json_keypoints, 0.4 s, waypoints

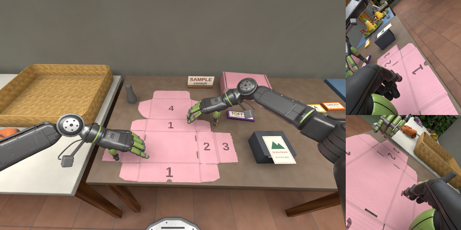R 518 -127 71, -1 21 -98, 0 98 21, 96, tips 16 -12 123, 21 106 124, 4 106 125, -13 107 122, -28 104 102. L 355 152 72, 0 -21 -98, 1 98 -21, 86, tips 15 12 123, 18 -105 124, 4 -73 117, -12 -78 120, -27 -89 109. Base. Head 0 49. Camera 101 1 594, 66 0 -75, 0 -100 0
{"right": {"points": [519.3, -152.2, 188.1, 518.2, -184.0, 58.7, 518.0, -70.5, 82.8], "thumb": [15.5, -12.3, 123.0], "index": [21.1, 105.7, 124.2], "middle": [4.0, 106.3, 125.3], "ring": [-12.5, 106.7, 121.6], "little": [-28.1, 104.4, 102.2]}, "left": {"points": [355.5, 177.0, 189.5, 355.6, 203.5, 61.0, 354.6, 99.9, 83.4], "thumb": [15.2, 11.8, 123.2], "index": [18.1, -105.4, 124.1], "middle": [4.5, -73.1, 117.5], "ring": [-12.4, -77.7, 120.4], "little": [-26.8, -89.3, 108.6]}, "base": [0.0, 0.0, 0.000], "head": [0.002, 0.850]}

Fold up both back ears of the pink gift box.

{"right": {"points": [519.4, -152.2, 188.1, 518.3, -184.1, 58.7, 518.0, -70.6, 82.7], "thumb": [15.7, -11.9, 123.2]}, "left": {"points": [355.3, 176.9, 189.6, 355.4, 196.5, 62.6, 354.6, 106.7, 82.0], "thumb": [14.8, 11.5, 123.1], "index": [14.9, -105.7, 124.2], "middle": [6.5, -44.1, 74.5], "ring": [-9.6, -40.3, 67.6], "little": [-21.6, -39.3, 60.6]}, "base": [-0.1, -0.1, 0.000]}
